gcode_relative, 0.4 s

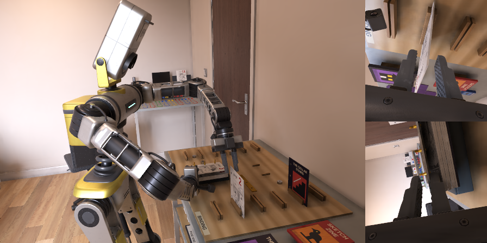R 337 88 77, 10 98 -15, 6 -16 -99, 13. L 482 -20 149, 16 -39 -91, 94 35 2, 26. Base. Camera 458 -946 604, -16 95 -27, 99 15 -5

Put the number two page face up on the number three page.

T1 G91 G1 X0.4 Y-1.4 Z0.9
T2 G91 G1 X0.2 Y0.1 Z1.7 A0.0 B0.0 C0.0 S0.4
